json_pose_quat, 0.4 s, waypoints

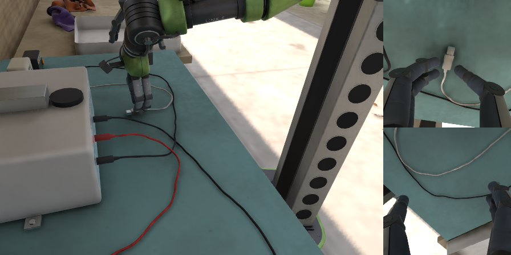R 532 40 137, 3 2 -100, 98 -17 2, 126, tips 0 -75 146, 12 74 147, -12 74 147. L 505 217 34, 0 0 -100, 48 -87 0, 23, tips 0 20 145, 12 -20 146, -12 -19 147. Base. Camera 378 843 412, -2 -81 -58, -100 -2 6
{"right": {"position": [0.532, 0.040, 0.137], "rotation": [0.001, 0.765, 0.643, 0.018], "gripper": 0.126, "thumb": [0.000, -0.075, 0.146], "index": [0.012, 0.074, 0.147], "middle": [-0.012, 0.074, 0.147]}, "left": {"position": [0.505, 0.217, 0.034], "rotation": [0.001, 0.968, 0.250, 0.001], "gripper": 0.023, "thumb": [0.000, 0.020, 0.145], "index": [0.012, -0.020, 0.146], "middle": [-0.012, -0.019, 0.147]}, "base": [0.000, 0.000, 0.000]}

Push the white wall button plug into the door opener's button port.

{"right": {"rotation": [0.002, 0.765, 0.643, 0.018]}, "left": {"position": [0.505, 0.217, 0.017], "gripper": 0.015, "thumb": [0.000, 0.016, 0.145], "index": [0.012, -0.016, 0.146], "middle": [-0.012, -0.014, 0.147]}}
